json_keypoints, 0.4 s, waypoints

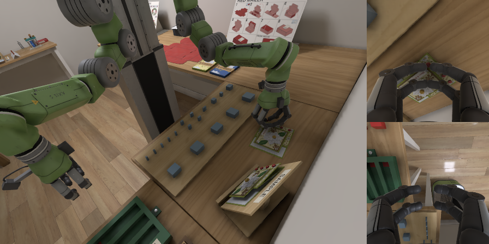R 300 -515 910, 0 4 -100, -100 -1 0, 22, tips 18 -19 131, 18 19 130, -18 19 131, -18 -19 130. L 566 63 818, 7 -5 -100, 61 79 0, 4, tips 19 10 131, 18 -10 131, -18 -6 130, -18 6 129. Base. Camera 731 -429 1312, -60 43 -67, 70 69 -18
{"right": {"points": [300.0, -519.6, 1030.0, 321.1, -515.3, 910.1, 278.8, -515.5, 910.1], "thumb": [18.4, -19.3, 130.7], "index": [18.4, 19.0, 130.4], "middle": [-18.4, 19.4, 130.9], "ring": [-18.4, -18.9, 130.2]}, "left": {"points": [558.2, 69.2, 938.0, 573.4, 72.8, 818.4, 558.7, 53.7, 818.4], "thumb": [18.9, 10.3, 130.8], "index": [18.4, -9.9, 130.8], "middle": [-18.4, -5.8, 129.6], "ring": [-18.4, 6.3, 129.4]}, "base": [0.0, 0.0, 0.000]}

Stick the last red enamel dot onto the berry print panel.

{"right": {"points": [299.9, -519.5, 1030.1, 320.8, -515.2, 910.2, 279.0, -515.4, 910.2], "thumb": [18.4, -20.0, 130.9], "index": [18.4, 19.1, 130.4], "middle": [-18.4, 19.4, 130.1], "ring": [-18.4, -18.9, 130.1]}, "left": {"points": [557.5, 69.1, 926.6, 572.8, 72.5, 807.1, 558.4, 53.8, 807.0], "thumb": [18.9, 11.3, 130.8], "index": [18.4, -10.9, 130.8], "middle": [-18.4, -6.8, 129.6], "ring": [-18.4, 7.3, 129.4]}, "base": [0.1, 0.0, 0.000]}
